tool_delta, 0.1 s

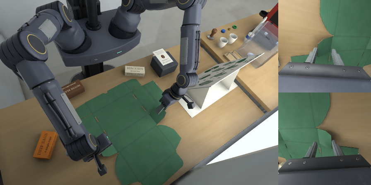R -40 759 161, 25 95 19, -76 31 -57, 47. L 227 761 360, -25 95 -20, -75 -32 -57, 46. Base. Camera 817, 13 85 50, 99 -15 0

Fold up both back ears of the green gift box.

R500468489515500500497 L498533488485499501497 B500500500
